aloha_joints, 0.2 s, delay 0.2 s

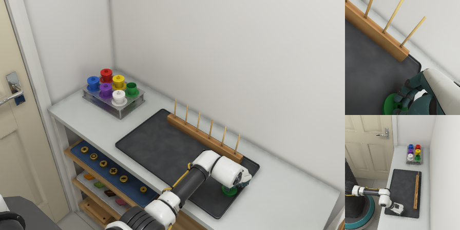R joints 44 1 49 1 -56 -1, 672 -244 881, 0 0 -100, 100 -1 0, 9, tips 15 35 125, 24 59 126, 6 59 126, -10 40 66, -22 39 60. Torso joints 416. Base. Camera -3 -455 1815, 60 43 -67, 62 -79 5
[0.774, 0.024, 0.857, 0.021, -0.980, -0.011, 0.10, 0.015, 0.035, 0.125, 0.024, 0.059, 0.126, 0.006, 0.059, 0.126, -0.010, 0.040, 0.066, -0.022, 0.039, 0.060, 0.416, 0.000, 0.000, 0.000]

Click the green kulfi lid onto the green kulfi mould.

[0.772, 0.024, 0.879, 0.021, -1.000, -0.010, 0.00, 0.016, 0.047, 0.121, 0.023, 0.055, 0.124, 0.006, 0.055, 0.124, -0.010, 0.040, 0.063, -0.021, 0.039, 0.057, 0.416, 0.000, 0.000, 0.000]
